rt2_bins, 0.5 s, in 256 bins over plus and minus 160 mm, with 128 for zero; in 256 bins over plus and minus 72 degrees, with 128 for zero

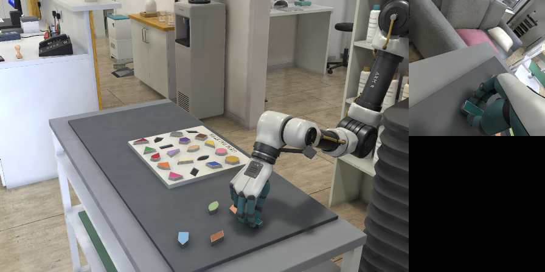R 498 -248 831, 0 0 -100, 99 14 0, 14, tips 15 31 124, 24 60 126, 6 61 125, -10 40 61, -21 40 55. Base. Camera 1160 301 1426, -62 -67 -41, -74 68 0

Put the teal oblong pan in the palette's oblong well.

0 126 117 150 128 128 122 255 128 126 129 128 129 128 128 128 129 128 129 125 128 129 126 128 128 128
